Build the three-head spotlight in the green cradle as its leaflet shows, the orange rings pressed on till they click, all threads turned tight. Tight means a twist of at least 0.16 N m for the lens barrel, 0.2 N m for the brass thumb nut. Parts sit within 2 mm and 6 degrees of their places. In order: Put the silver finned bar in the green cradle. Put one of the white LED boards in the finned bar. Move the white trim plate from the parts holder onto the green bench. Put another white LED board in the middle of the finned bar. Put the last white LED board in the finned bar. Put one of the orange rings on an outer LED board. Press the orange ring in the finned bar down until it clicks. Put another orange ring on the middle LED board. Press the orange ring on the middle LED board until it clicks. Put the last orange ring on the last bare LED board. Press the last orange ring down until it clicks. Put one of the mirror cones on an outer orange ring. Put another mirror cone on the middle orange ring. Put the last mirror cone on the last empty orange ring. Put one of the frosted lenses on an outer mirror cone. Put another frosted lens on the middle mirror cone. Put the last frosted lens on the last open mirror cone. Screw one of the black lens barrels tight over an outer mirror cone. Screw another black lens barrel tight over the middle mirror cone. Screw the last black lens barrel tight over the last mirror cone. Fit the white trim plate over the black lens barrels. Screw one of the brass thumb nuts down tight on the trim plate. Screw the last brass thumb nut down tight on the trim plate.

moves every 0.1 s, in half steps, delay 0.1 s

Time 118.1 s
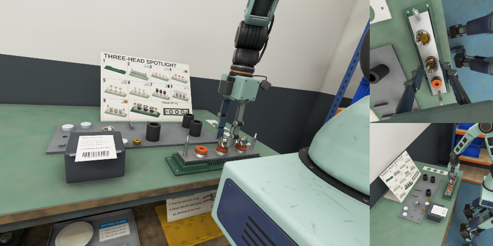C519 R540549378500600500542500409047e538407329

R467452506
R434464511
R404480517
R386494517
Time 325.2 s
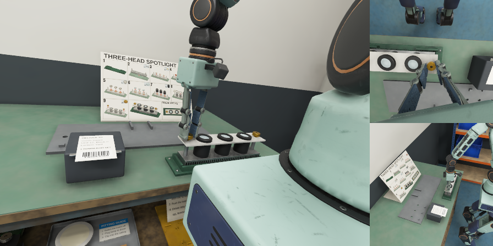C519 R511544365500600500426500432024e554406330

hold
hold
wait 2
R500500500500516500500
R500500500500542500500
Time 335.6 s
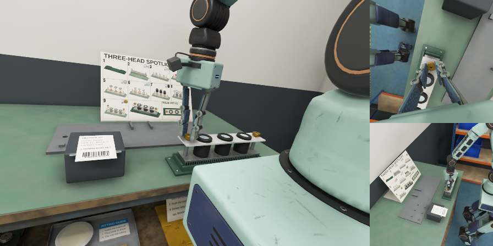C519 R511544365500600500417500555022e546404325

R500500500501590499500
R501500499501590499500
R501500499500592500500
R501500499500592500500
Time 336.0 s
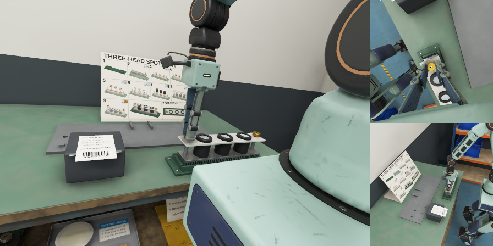C519 R511544365500600500479500598022e543404324

R501500499501590499500
R501500499500590497500
R501500499500590500500
R501500499500590500500
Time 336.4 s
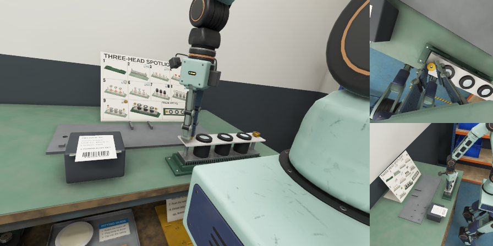C519 R511544365500600500546500589022e540404322

R500500500500592500500
R500500500501592499500
R500500500501592499500
R500500500500590500500
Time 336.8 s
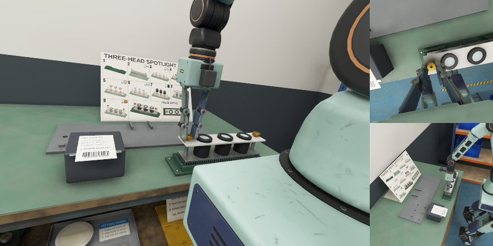C519 R511544365500600500593500538022e537404320

R500500500500590500500
R500500500500588500500
R500500500500590500500
R500500500501592499500
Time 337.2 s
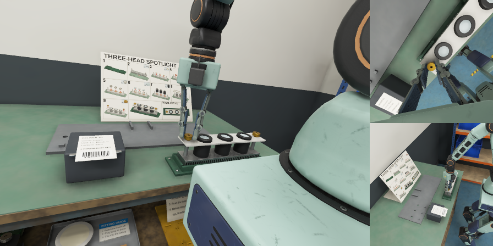C519 R511544365500600500596500471022e535404319

R500500500501590499500
R500500500500590500500
R500500500500592500500
R500500500500590500500
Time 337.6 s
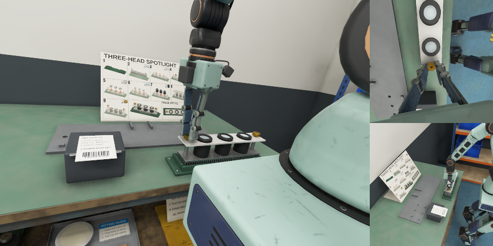C519 R511544365500600500562500421022e532404318

R500500500501590499500
R499500501501590499500
R499500501501592499500
R499500501501592499500
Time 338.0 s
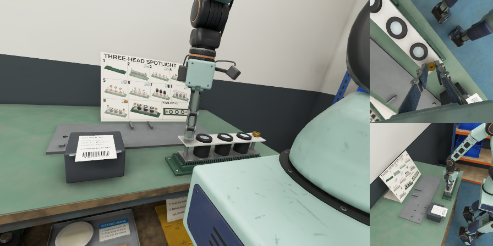C519 R511544365501600499489499401022e529404316

R499500501501590499500
R500500500501590501500
R500500500501592501500
R500500500500584500500
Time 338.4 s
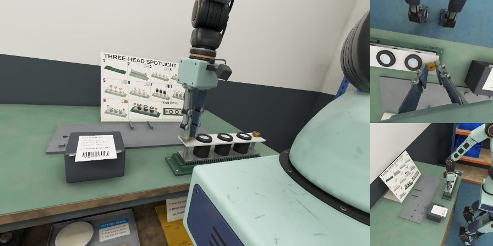C519 R511544365500600499427499431022e526405314

R500500500499574499500
R500500500500552500500
R500500500500524500500
hold
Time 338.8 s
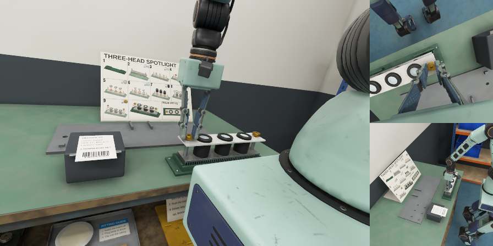C519 R511544365499600499404499472022e523405313

hold
R501500501501498499514
R501500501503492497500
R500500500501470499500e490502492
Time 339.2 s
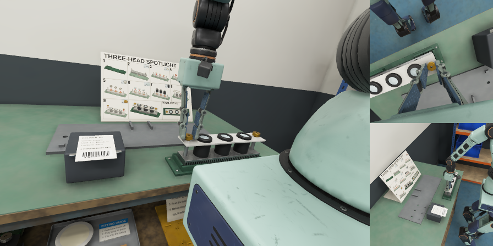C519 R511544365500600500404500471027e523405313

R500500500499442499500
R500500500499418499500
R500500500500402500500
R500500500499394501500
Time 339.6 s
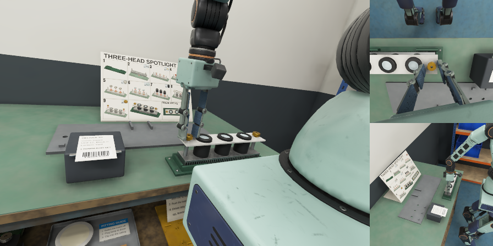C519 R511544365501600500429501429036e523405313

R500502500499392501500
R499500501499390501500
R500500500500392500500
R500500500500392500500
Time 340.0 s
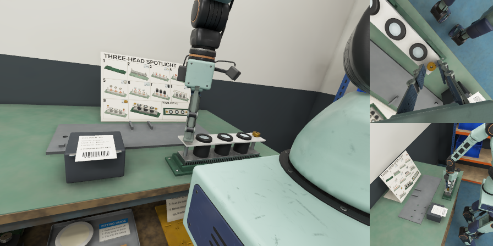C519 R511544365500600500504500400036e527404315

R500500500499392499500
R500500500497392500500
R500500500499392501500
R500500500499392501500
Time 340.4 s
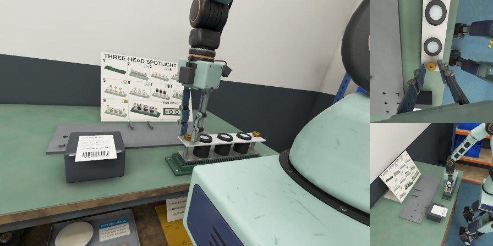C519 R511544365501600500576499436036e531404317

R500500500500392500500
R500500500500394500500
R500500500497392500500
R500500506500390500500
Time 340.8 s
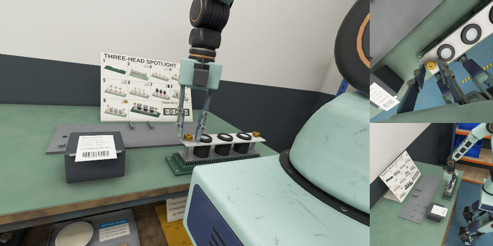C519 R511544365501600500599499512036e535404319

R501502501500392500500
R501500499499392501500
R500500500497392500500
R497502503500392500500
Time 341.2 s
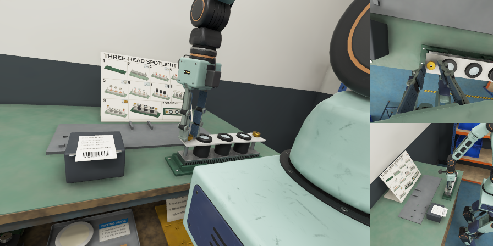C519 R511544365500600500558500581036e538404321

R499502501500392500500
R500500500499392501500
R500500500499390501500
R500500500500390500500
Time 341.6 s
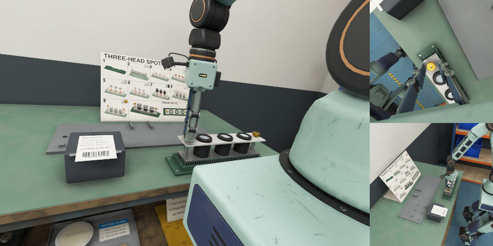C519 R511544365500600500479500598036e541404323

R500500500500392500500
R500500500500392500500
R500500500500392500500
R500500500499392499500
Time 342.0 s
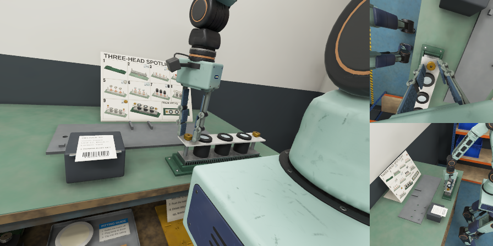C519 R511544365500600500414500551036e544404325

R500500500499392499500
R500500500499392501500
R500502503500396503500
R501502501499410501500
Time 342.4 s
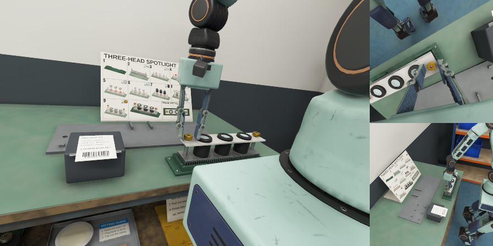C519 R511544365501600500404501472036e549405327

R500500500500430500476e529508517
R499500501500460500500
R500502500500484500500e517506509
R500500500500496500500
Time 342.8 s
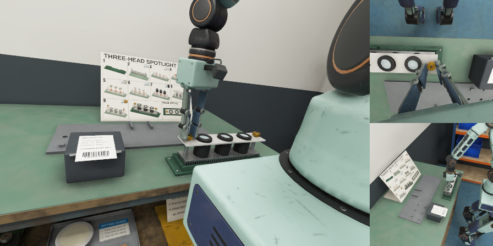C519 R511544365501600500425501433024e554406330

hold
hold
R501500501500516500500
R503500500500542500500
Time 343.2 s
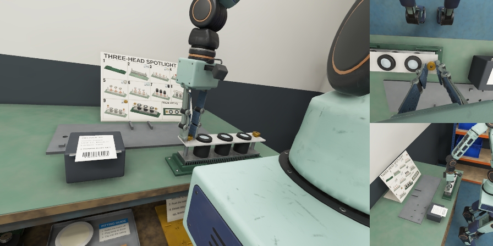C519 R511544365501600500425501434024e555407331

R503500500500566500500
R501500499500582500500
R500500500500588500500
R500500500500592500500
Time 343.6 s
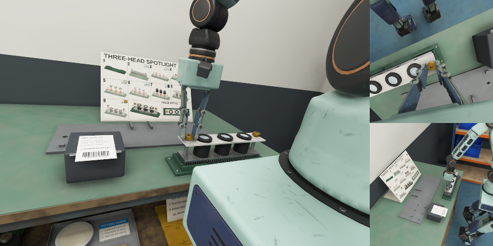C519 R511544365500600500402500480024e552406329

R500500500501592499500
R500500500501590499500
R500500500500590500500
R500500500500592500500
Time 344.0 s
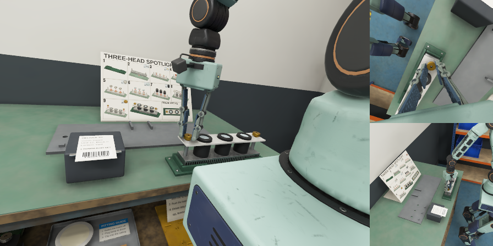C519 R511544365500600500412500547024e548405326

R500500500500592500500
R500500500500590500500
R500500500500590500500
R500500500500592500500
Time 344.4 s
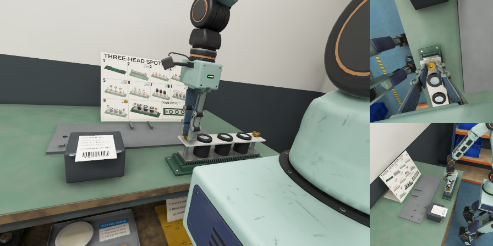C519 R511544365500600500454500589024e544404324

R500500500500590500500
R500500500501588499500
R499500501501592499500
R500500503500590500500
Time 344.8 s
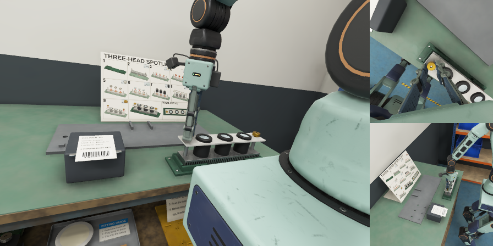C519 R511544365500600500530500595024e541404323

R500500503501590501500
R500500503503592500500
R501500501501592499500
R501500501501590499500
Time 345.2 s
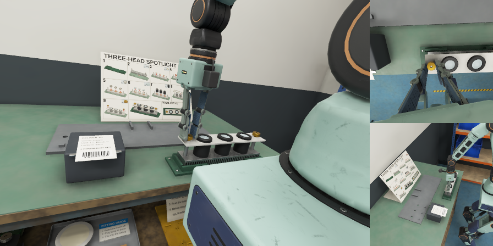C519 R511544365500600500584500554024e539404321

R501500501501590499500
R501500501500590500500
R501500501500592500500
R501500501501592499500
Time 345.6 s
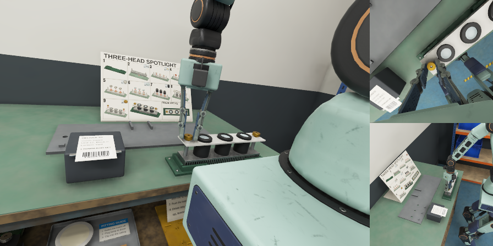C519 R511545365500600500600500497024e536404320

R501500501503590500500
R501500501503590500500
R503500503500590500500
R501500501500590500500
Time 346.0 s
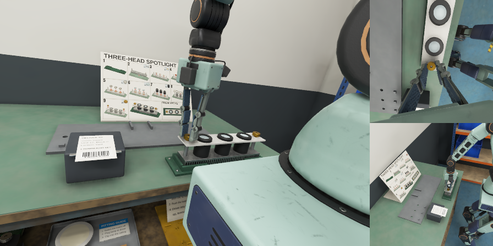C519 R511545365500600501574500433024e533404318

R501500501500592500500
R501500501500590500500
R503500500500590500500
R503500500500584500500
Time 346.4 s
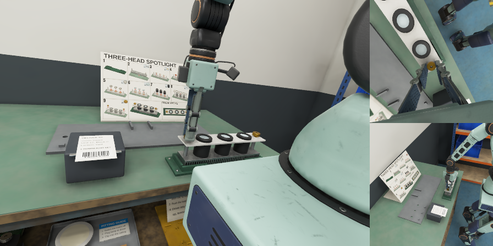C519 R511545365500600500516500401024e530404317

R500500500500558500500
R499500501500538500500
R499500501500532500500
R499500501500532500500
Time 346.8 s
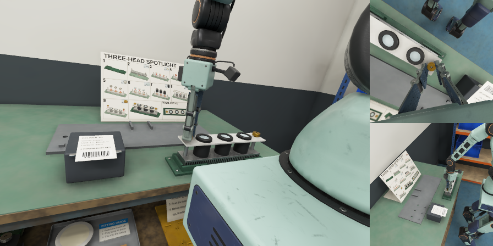C519 R511545365500600500466500406022e528404316

R500500500500494500500
hold
hold
hold
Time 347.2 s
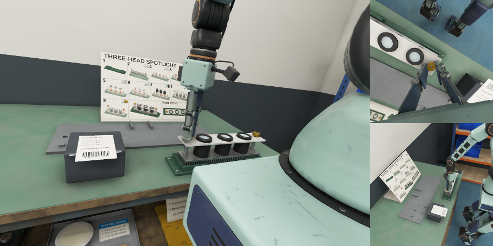C519 R511545365500600500465500406022e528404315

hold
R500500500500510500500
R500500500500522500500
R500500500500528500500
R500500500500528500500
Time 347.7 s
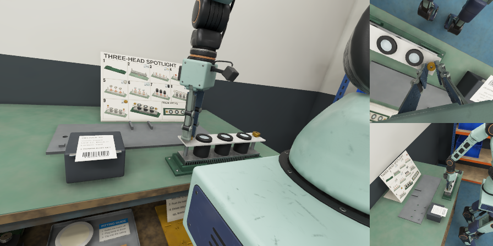C519 R511545365500600500457500410022e528404315

R500500500500520500500
hold
hold
R500500500500502500511
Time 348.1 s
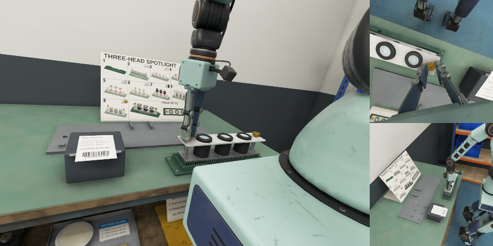C519 R511545365500600500448500415022e527404315

hold
hold
hold
hold
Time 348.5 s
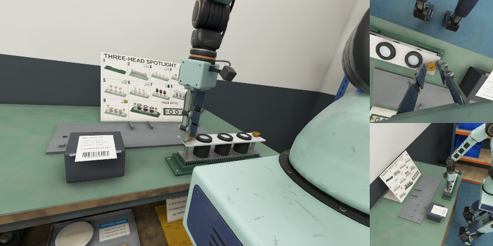C519 R511545365500600500447500415034e527404315

hold
R500480500
R500458500500500500510
R500434500
R500418500500500500532
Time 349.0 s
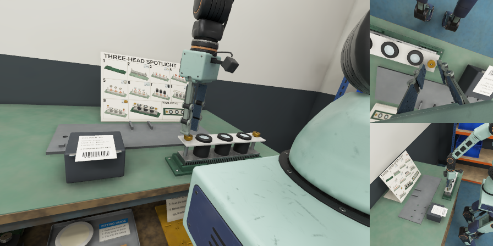C519 R511538365499600500447500415039e530403312

R500410500
R500414500499500499530
R500432500
R500452500
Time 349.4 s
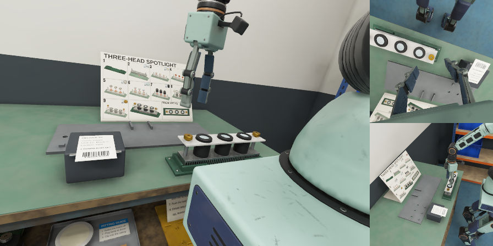C519 R511521365499600500447500415076e544399302

R500476500
R500492500
hold
hold
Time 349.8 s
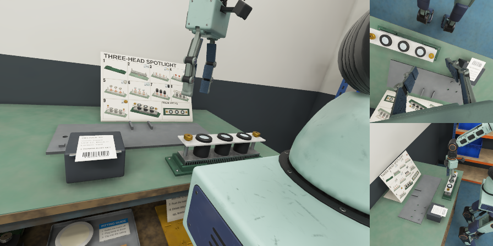C519 R511514365500600500447500415080e547398300

hold
hold
hold
hold
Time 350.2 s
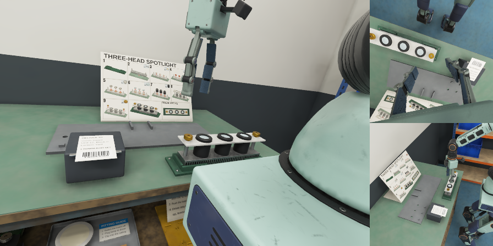C519 R511515365500600500447500415080e547398300

hold
hold
hold
hold
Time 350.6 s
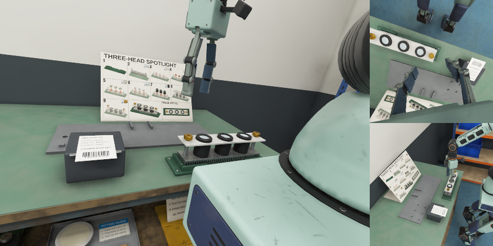C519 R511515365500600500447500415080e547398300

done
